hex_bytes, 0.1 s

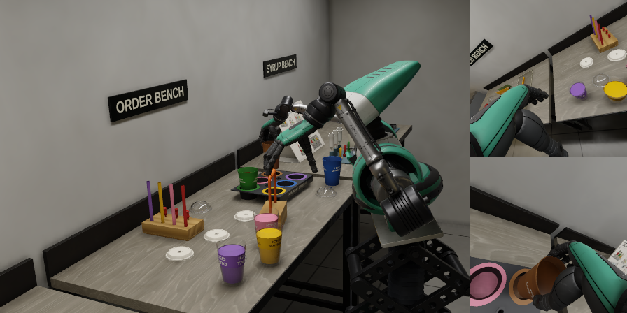R 128 565 2305, 0 100 0, -60 0 80, 72, tips 15 4 124, 22 89 125, 4 94 125, -13 93 121, -28 89 109. L 127 385 1295, 0 100 0, 99 0 -13, 96, tips 15 12 123, 21 -106 124, 4 -106 125, -13 -107 122, -28 -104 102. Base. Camera 751, -1 26 97, 100 5 0

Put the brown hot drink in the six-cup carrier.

7FB7F980980080080066D800800800800800800800800800800800800800800800800800800800800800000800800800800800800800800800800800800800800800800800800
